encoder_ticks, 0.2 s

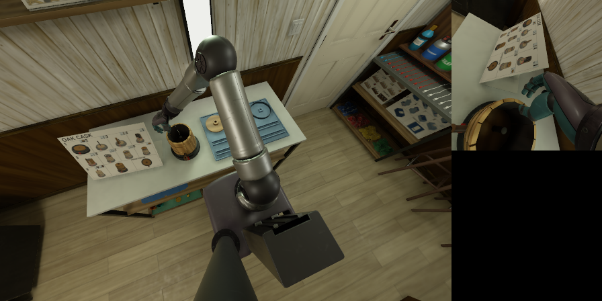R joints -7 52 21 93 -134 -15 88, 548 288 214, 2 0 -100, 42 91 1, 24, tips 15 28 124, 24 66 125, 7 66 125, -10 40 66, -21 39 60. Torso joints 875. Base. Camera 1 133 919, 41 -15 -90, -35 -94 0
1974,2636,2285,3102,520,1874,3051,24,15,28,124,24,66,125,7,66,125,-10,40,66,-21,39,60,875,0,0,2048

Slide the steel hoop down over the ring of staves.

1953,2598,2256,3106,521,1843,3079,24,14,27,124,24,66,125,6,66,125,-10,41,66,-21,39,60,875,0,0,2048
